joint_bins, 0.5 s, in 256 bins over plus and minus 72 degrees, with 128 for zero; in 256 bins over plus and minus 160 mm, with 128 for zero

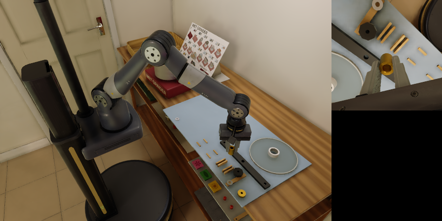R joints 50 53 64 0 63 -107, 421 -427 110, 0 -1 -100, -84 54 0, 22. Torso joints 515. Base. Camera -44 -858 841, 31 70 -65, 89 -46 -7

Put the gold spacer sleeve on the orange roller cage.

112 104 156 128 125 145 0 128 128 128 128
